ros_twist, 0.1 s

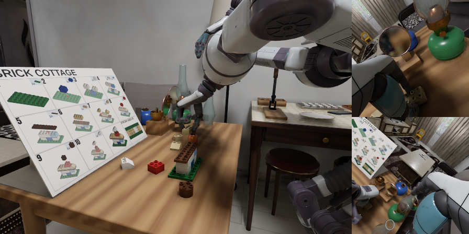R 579 -198 1095, 0 0 -100, 100 0 0, 119, tips 21 -14 152, 30 130 154, 6 130 155. L 687 -52 783, 1 0 -100, -95 30 -1, 12, tips 21 -35 153, 23 -81 155, 9 -54 91. Camera 673 792 1024, 8 -97 -23, -100 -8 1

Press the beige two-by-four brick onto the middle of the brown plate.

right_twist: {linear: {x: 0.000, y: 0.000, z: 0.000}, angular: {x: 0.00, y: 0.00, z: 0.00}}
right_gripper: {position: 0.119}
right_thumb: {thumb_x: 0.000, thumb_y: 0.000, thumb_z: 0.000}
right_index: {index_x: 0.000, index_y: 0.000, index_z: 0.000}
right_middle: {middle_x: 0.000, middle_y: 0.000, middle_z: 0.000}
left_twist: {linear: {x: 0.000, y: 0.000, z: 0.000}, angular: {x: 0.00, y: 0.00, z: 0.00}}
left_gripper: {position: 0.000}
left_thumb: {thumb_x: 0.004, thumb_y: -0.024, thumb_z: -0.013}
left_index: {index_x: 0.005, index_y: 0.026, index_z: -0.017}
left_middle: {middle_x: 0.000, middle_y: 0.000, middle_z: -0.017}
